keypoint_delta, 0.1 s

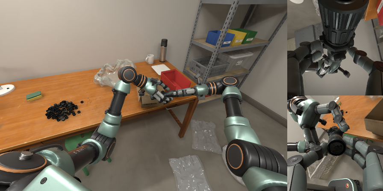R 160 370 452, -96 27 11, 27 63 73, 25, tips 0 -20 144, 12 22 146, -12 21 146. L 124 376 457, 84 54 10, 2 -20 98, 52, tips 0 35 145, 12 -34 146, -12 -34 147. Head 25 40. Camera 1373, 0 65 76, 100 0 0

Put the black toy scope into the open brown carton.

R500500500505509511497490489t500533482i500470486m500472487 L501500500499501495499499503t500498500i500502500m500502500
